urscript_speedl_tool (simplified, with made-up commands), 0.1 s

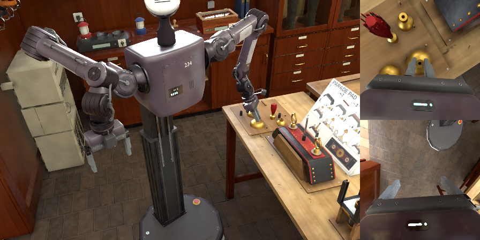R -265 653 753, 0 100 0, 81 0 59, 110. L 362 1017 1449, 38 91 -18, -41 -1 -91, 20. Base. Camera 1061, -4 57 82, 100 7 0

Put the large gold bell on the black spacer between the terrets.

right: speedl(in_tool([0.000, 0.000, 0.000, 0.00, 0.00, 0.00]), a=5)
right: rq_move(0)
left: speedl(in_tool([0.000, 0.000, 0.000, 0.00, 0.00, 0.00]), a=5)
left: rq_move(255)
set_base([0.000, 0.000, 0.00])
